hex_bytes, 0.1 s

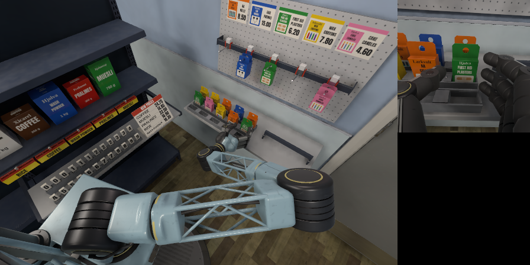R 199 781 634, 67 14 73, 74 0 -68, 62, tips 0 -44 176, 30 42 178, 0 42 178, -30 42 178. Base. Camera 835, -3 78 62, 100 4 0

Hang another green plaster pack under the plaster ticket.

7FE81384A800800800969800800800800800800800800800800800800800800800
